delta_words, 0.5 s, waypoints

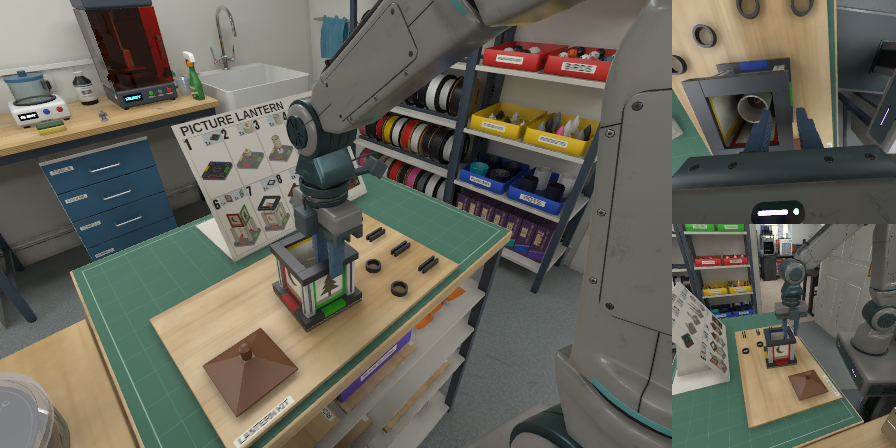R -20 367 422, 0 100 0, 59 0 -81, 30. Camera 492, -1 57 82, 100 2 0

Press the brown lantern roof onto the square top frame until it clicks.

R left 14 up 23 near 13 tipaway 0
